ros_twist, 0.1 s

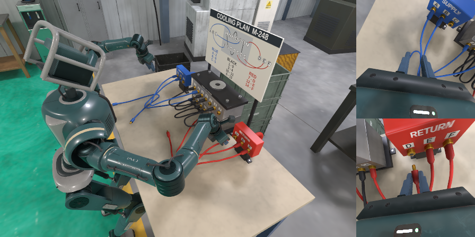R 597 -297 104, 56 0 -83, 0 -100 0, 16. L 477 338 210, 37 14 -92, 33 -94 -1, 28. Base. Camera 118 -764 808, 33 67 -67, 90 -44 1

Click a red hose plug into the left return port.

right_twist: {linear: {x: 0.020, y: 0.000, z: -0.004}, angular: {x: 0.00, y: 0.00, z: 0.00}}
right_gripper: {position: 0.000}
left_twist: {linear: {x: 0.000, y: 0.000, z: 0.000}, angular: {x: 0.00, y: 0.00, z: 0.00}}
left_gripper: {position: 0.028}
cmd_vel: {linear: {x: 0.000, y: 0.000}, angular: {z: 0.00}}
